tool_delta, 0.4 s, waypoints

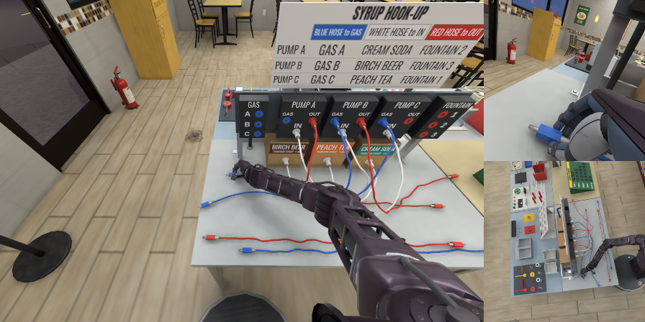R -29 649 497, -44 88 16, 0 -17 98, 12, tips 14 25 104, 20 50 106, 5 48 105, -8 34 55, -18 33 50. Base. Head -9 49. Camera 663, 0 75 66, 100 0 0

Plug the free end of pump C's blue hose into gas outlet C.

R520484448510512518488t501519494i499490497m499492496r500500497l501500497 B500500500 E500500
